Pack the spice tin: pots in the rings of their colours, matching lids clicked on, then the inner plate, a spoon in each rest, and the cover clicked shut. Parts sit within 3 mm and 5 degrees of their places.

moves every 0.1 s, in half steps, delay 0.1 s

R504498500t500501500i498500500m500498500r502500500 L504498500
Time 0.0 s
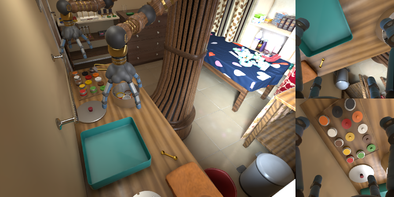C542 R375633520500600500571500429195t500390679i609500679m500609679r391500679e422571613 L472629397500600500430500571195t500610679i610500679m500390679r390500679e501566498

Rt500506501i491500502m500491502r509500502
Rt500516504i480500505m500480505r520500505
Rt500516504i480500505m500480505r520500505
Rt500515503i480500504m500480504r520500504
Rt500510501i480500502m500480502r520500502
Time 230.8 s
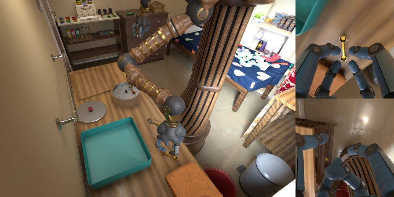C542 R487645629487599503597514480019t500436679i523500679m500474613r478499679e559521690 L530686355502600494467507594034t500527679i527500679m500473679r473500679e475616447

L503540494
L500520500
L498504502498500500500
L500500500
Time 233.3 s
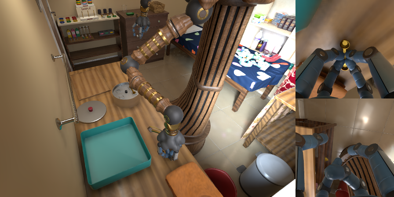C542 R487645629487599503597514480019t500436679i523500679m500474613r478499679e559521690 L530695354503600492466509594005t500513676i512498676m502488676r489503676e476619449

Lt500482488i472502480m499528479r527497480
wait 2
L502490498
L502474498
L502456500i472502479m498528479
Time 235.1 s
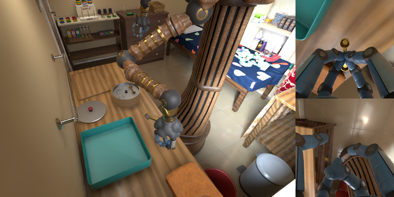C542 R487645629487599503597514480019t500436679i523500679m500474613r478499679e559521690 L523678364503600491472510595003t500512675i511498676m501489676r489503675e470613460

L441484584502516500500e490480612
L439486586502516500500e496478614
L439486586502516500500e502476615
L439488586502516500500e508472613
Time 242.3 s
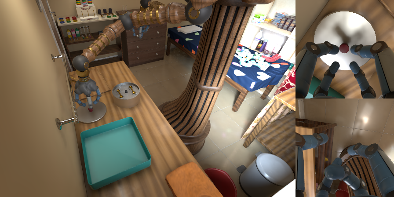C542 R487645630487599503597514480019t500436679i523500679m500474613r478499679e560520690 L408682433494600497457500590044t500532679i532500679m500468679r469500679e470582517

L502520498
hold
hold
hold
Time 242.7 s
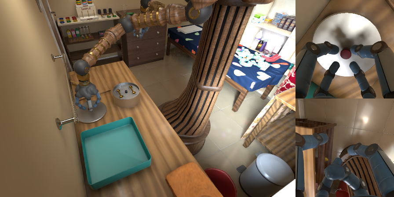C542 R487645630487599503597514480019t500436679i523500679m500474613r478499679e560520690 L407685433493600496456500590044t500532679i532500679m500468679r469500679e470584516

L502516500e499506494
L502530500e499514490
L502530500e501516492
L502522500
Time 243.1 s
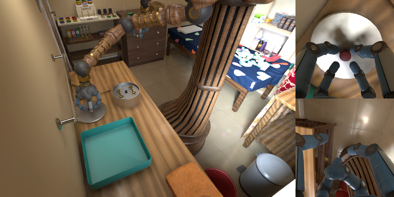C542 R487645630487599503597514480019t500436679i523500679m500474613r478499679e560520690 L408690433493600496456500590044t500532679i532500679m500468679r469500679e470585515

L502512498
L502504498r499500500
hold
Lr498500501
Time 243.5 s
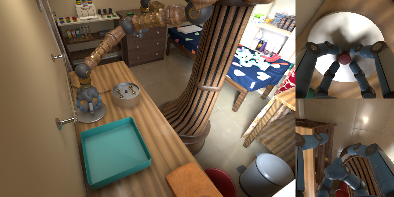C542 R487645630487599503597514480019t500436679i523500679m500474613r478499679e560520690 L408691433493600496456500590044t500532679i532500679m500468679r470500678e470586515

Lt500497500i497500500m500503500r501500501
Lt500495500i495500500m500505500r503500501
Lt500495500
Lt500495500i495500500m500505500r504500501
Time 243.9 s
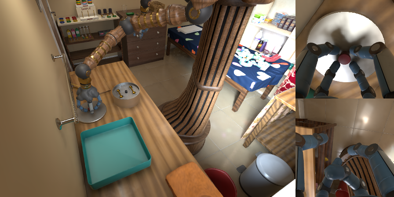C542 R487645630487599503597514480019t500436679i523500679m500474613r478499679e559520690 L408691433493600496456500590036t500528679i528500679m500472679r471500679e470586515

Lt500495500i495500500m500505500r505500500
L500504498500502502500t500495500i495500500m500505500r505500500
Lt500495500i499500500m500505500r506500500
Lt500500499m500505500r505500500
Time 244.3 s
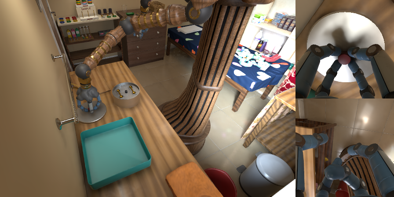C542 R487645630487599503597514480019t500436679i523500679m500474613r478499679e559520690 L408691433493600496457500590026t500523679i525500680m500477679r475500679e470586515

Lt500501499i501500499m500501499r505500500
Lr505500500
Lr505500500
Li499500500r499500500
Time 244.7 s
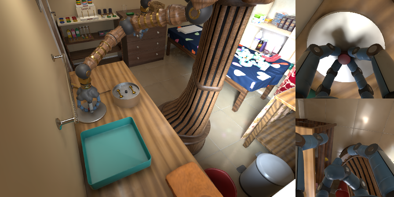C542 R487645630487599503597514480019t500436679i523500679m500474613r478499679e559520690 L408691433493600496457500590027t500524679i526500679m500477679r480500679e470586515

Lt500491495i486500493m500514493r512500493
Lt500482491i473500485m500527485r524500485
Lt500477486i465500477m500535477r533500477
Lm500532478r531500479
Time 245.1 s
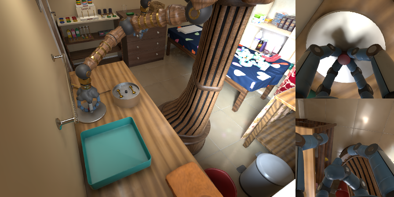C542 R487645630487599503597514480019t500436679i523500679m500474613r478499679e560520690 L408692433492600496457500590020t500521677i523500678m500481677r483500677e470587515

Lr530500479
Li467501479
Lr529500480
L502496498
L502480498
L504460498500498500500
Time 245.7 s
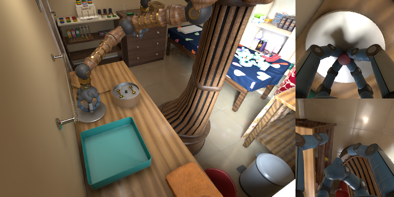C542 R487645630487599503597514480019t500436679i523500679m500474613r478499679e560520690 L408692433492600497457500590020t500521677i523500678m500481677r483500676e470586515

L514436505500492500500
L527418515500484500500e506452537
L543416527500474500500e515442552
L557426532500466500500e524448559
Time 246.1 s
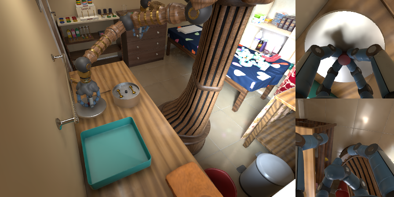C542 R487645630487599503597514480019t500436679i523500679m500474613r478499679e560520690 L412677435492600496449500586019t500521677i522500677m500482677r483500676e472576524

L564444537500464500500e532460560
L566458539500462498500e536466558
L572472542500462498500e540472557
L576482544500462498500e544478555
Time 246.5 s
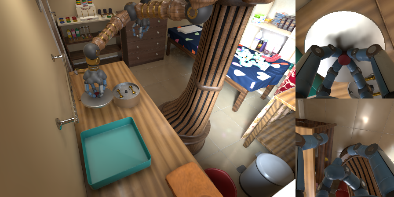C542 R487645630487599503597514480019t500436679i523500679m500474613r478499679e559520690 L425665444493600493427499568019t500521677i522500677m500482677r483500676e481567538

L578490546500462498500i469501480m499530480r529501480e547482551
L578496546500464498500e549478551
L574506542500466498500e548488545
L563512535502472498500e540496536
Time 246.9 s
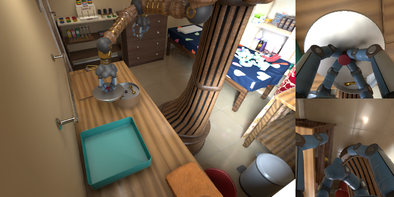C542 R487645630487599503597514480019t500436679i523500679m500474613r478499679e559520690 L442664454495600492411499546019t500521677i522500677m500482677r483500676e492563550

L544520523502480498500e526498523
L525522511500488498500
L512514503
L504504500
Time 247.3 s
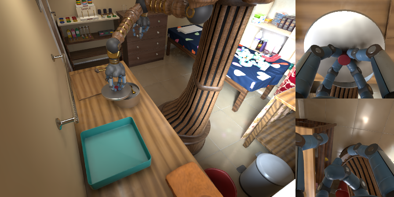C542 R487645630487599503597514480019t500436679i523500679m500474613r478499679e559520690 L451668459496600492406499533019t500521677i522500677m500482677r483500676e496564553

hold
hold
L514500505502500500500
L527502511504500498500
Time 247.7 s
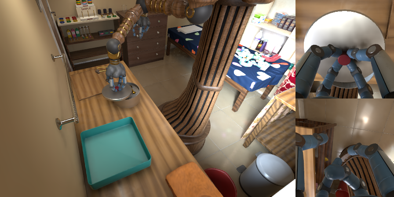C542 R487645630487599503597514480019t500436679i523500679m500474613r478499679e559520690 L451668459497600492406500533019t500521677i522500677m500482677r483500676e496564553

L541502516506500499500
L548500521506500499500
L546500521506500501500
L537502516504500500500
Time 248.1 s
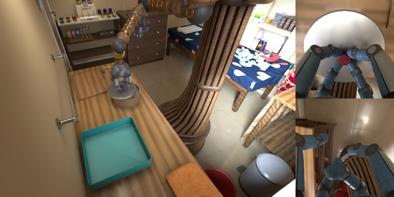C542 R487645630487599503597514480019t500436679i523500679m500474613r478499679e559520690 L461669465497600496406498533019t500521677i522500677m500482677r483500676e501562557

L525502509504500498500
L515502506
L508508501
L504514498
